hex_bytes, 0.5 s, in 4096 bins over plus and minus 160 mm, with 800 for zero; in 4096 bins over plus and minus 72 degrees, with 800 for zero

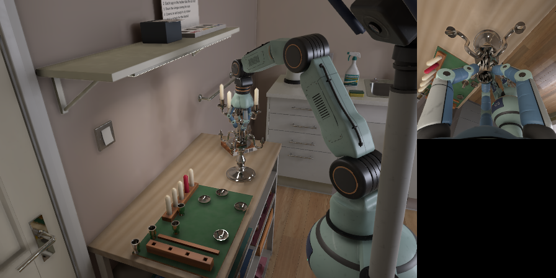R 121 520 1208, -3 100 1, 96 3 -28, 29, tips 0 -24 146, 17 11 146, -21 10 146. Base. Camera 775, -2 43 90, 100 4 0

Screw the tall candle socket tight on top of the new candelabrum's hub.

8008047FF7FF80215DCDB80080D8018057F37F77FE7F2800800800800
